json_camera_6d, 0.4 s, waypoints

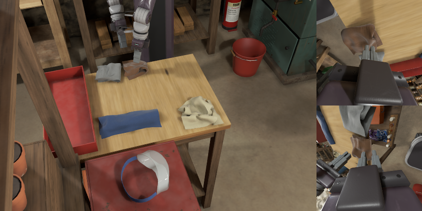R -174 -301 1640, 17 97 18, -31 -12 94, 18. L -102 -220 1563, -15 75 65, -21 61 -76, 5. Base. Camera 1874, -3 -68 -74
{"right": {"position": [-0.174, -0.301, 1.640], "rotation": [-0.934, 0.221, -0.280, -0.312, -0.122, 0.942], "gripper": 0.018}, "left": {"position": [-0.102, -0.220, 1.563], "rotation": [0.966, 0.250, -0.059, -0.205, 0.615, -0.762], "gripper": 0.005}, "base": [0.000, 0.000, 0.000]}

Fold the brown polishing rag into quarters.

{"right": {"position": [-0.174, -0.300, 1.640], "rotation": [-0.934, 0.221, -0.280, -0.312, -0.123, 0.942], "gripper": 0.018}, "left": {"position": [-0.101, -0.202, 1.614], "rotation": [0.960, 0.239, -0.149, -0.275, 0.685, -0.675], "gripper": 0.007}, "base": [0.000, 0.000, 0.000]}
